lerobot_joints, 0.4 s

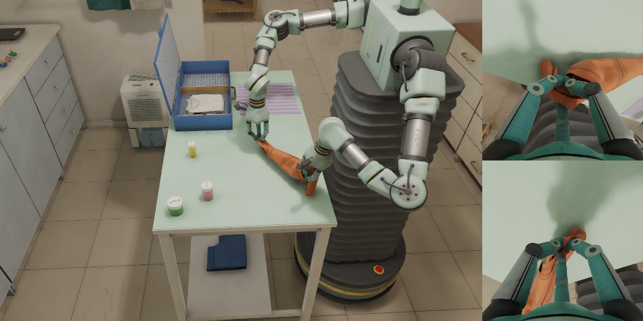R joints 83 11 -111 84 -115 76 28, 493 -8 912, -3 5 -100, -90 -43 0, 1, tips 0 -4 147, 3 9 146, -11 3 149. L joints 14 51 -34 136 -165 111 -5, 332 226 919, 15 -21 -97, 89 -40 23, 0, tips 0 5 147, 6 -2 148, -9 -6 148. Torso joints 496. Base. Camera 616 1196 1855, -4 -75 -66, -100 5 -1
{"right_j1.pos": 82.5, "right_j2.pos": 11.2, "right_j3.pos": -111.1, "right_j4.pos": 84.0, "right_j5.pos": -114.8, "right_j6.pos": 76.2, "right_j7.pos": 27.9, "right_grip.pos": 0, "right_thumb_x.pos": 0.0, "right_thumb_y.pos": -4.3, "right_thumb_z.pos": 147.1, "right_index_x.pos": 2.7, "right_index_y.pos": 9.3, "right_index_z.pos": 146.5, "right_middle_x.pos": -10.5, "right_middle_y.pos": 3.0, "right_middle_z.pos": 149.0, "left_j1.pos": 13.6, "left_j2.pos": 50.9, "left_j3.pos": -34.2, "left_j4.pos": 135.8, "left_j5.pos": -164.8, "left_j6.pos": 110.8, "left_j7.pos": -4.5, "left_grip.pos": 0, "left_thumb_x.pos": 0.0, "left_thumb_y.pos": 4.8, "left_thumb_z.pos": 146.6, "left_index_x.pos": 5.8, "left_index_y.pos": -2.2, "left_index_z.pos": 148.3, "left_middle_x.pos": -9.2, "left_middle_y.pos": -6.4, "left_middle_z.pos": 148.4, "t1.pos": 495.8, "forward.pos": 0.0, "left.pos": 0.0, "turn_left.pos": 0.0}

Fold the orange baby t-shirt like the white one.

{"right_j1.pos": 82.5, "right_j2.pos": 11.1, "right_j3.pos": -111.2, "right_j4.pos": 84.1, "right_j5.pos": -115.2, "right_j6.pos": 76.3, "right_j7.pos": 28.2, "right_grip.pos": 35, "right_thumb_x.pos": 0.0, "right_thumb_y.pos": 27.1, "right_thumb_z.pos": 123.2, "right_index_x.pos": -29.5, "right_index_y.pos": -16.4, "right_index_z.pos": 110.2, "right_middle_x.pos": 31.1, "right_middle_y.pos": -17.8, "right_middle_z.pos": 108.8, "left_j1.pos": 14.0, "left_j2.pos": 51.4, "left_j3.pos": -34.0, "left_j4.pos": 136.3, "left_j5.pos": -164.0, "left_j6.pos": 111.4, "left_j7.pos": -4.7, "left_grip.pos": 36, "left_thumb_x.pos": 0.0, "left_thumb_y.pos": -25.9, "left_thumb_z.pos": 122.8, "left_index_x.pos": -34.3, "left_index_y.pos": 20.0, "left_index_z.pos": 107.5, "left_middle_x.pos": 30.7, "left_middle_y.pos": 18.1, "left_middle_z.pos": 109.4, "t1.pos": 496.1, "forward.pos": 0.1, "left.pos": 0.2, "turn_left.pos": 0.0}
